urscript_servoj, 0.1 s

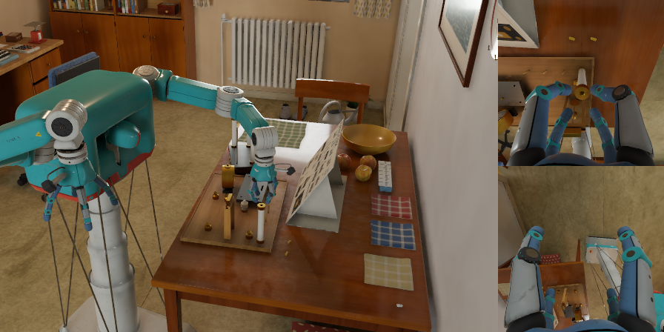R joints 87 101 -59 99 112 -111 -115, 360 -483 1209, -1 0 -100, -76 65 1, 126, tips 0 -73 123, 72 0 123, 0 72 123, -72 0 123. L joints 80 28 -68 62 -98 89 16, 563 123 946, 0 1 -100, 84 -54 0, 42, tips 0 27 123, 27 0 123, 0 -27 123, -28 0 123. Torso joints 477. Base. Camera 1064 -1227 1847, -33 81 -48, 92 39 2
servoj([1.5134, 1.7575, -1.0339, 1.7365, 1.9553, -1.9293, -2.0156]) # right
rq_move(0) # right
set_thumb([0.000, -0.073, 0.123]) # right
set_index([0.072, 0.000, 0.123]) # right
set_middle([0.000, 0.072, 0.123]) # right
set_ring([-0.072, 0.000, 0.123]) # right
servoj([1.3897, 0.4827, -1.1942, 1.0861, -1.7097, 1.5520, 0.2803]) # left
rq_move(171) # left
set_thumb([0.000, 0.027, 0.123]) # left
set_index([0.027, 0.000, 0.123]) # left
set_middle([0.000, -0.027, 0.123]) # left
set_ring([-0.028, 0.000, 0.123]) # left
set_torso([0.477])
set_base([0.000, 0.000, 0.0000])

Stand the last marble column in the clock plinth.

servoj([1.3631, 0.4676, -1.2087, 1.0809, -1.7269, 1.5213, 0.2848]) # left
set_middle([0.000, -0.028, 0.123]) # left
